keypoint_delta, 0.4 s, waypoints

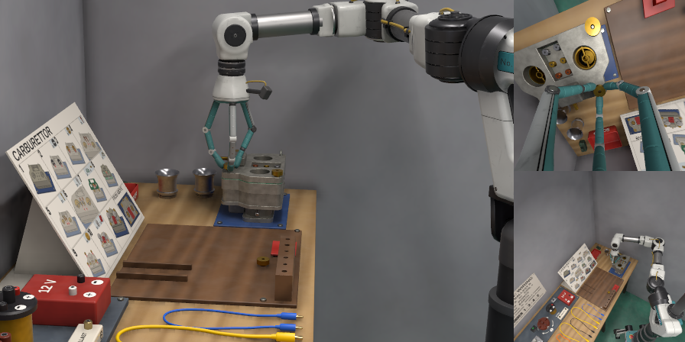R -49 521 1831, 0 100 0, -80 0 -60, 19, tips 0 -14 199, 13 8 199, -15 9 199. Base. Camera 644, 1 28 96, 100 -2 0

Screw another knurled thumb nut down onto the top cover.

R500497500497499509502500490t500498501i503502500m499501500 B500500500
